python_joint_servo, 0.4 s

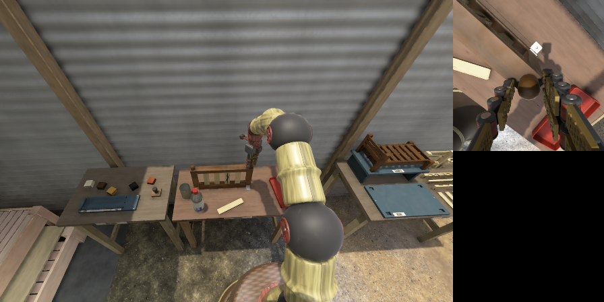R joints 6 36 27 70 0 47 134, 717 -70 237, 0 0 -100, 64 -77 0, 37. Torso joints 261. Camera 60 178 1082, 67 -11 -73, -15 -99 0
arm.servo_j([0.104, 0.634, 0.463, 1.217, 0.003, 0.819, 2.342])
arm.gripper.move(0.037)
torso.move(0.261)

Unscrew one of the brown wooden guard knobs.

arm.servo_j([0.106, 0.632, 0.464, 1.218, 0.009, 0.814, 2.906])
arm.gripper.move(0.017)
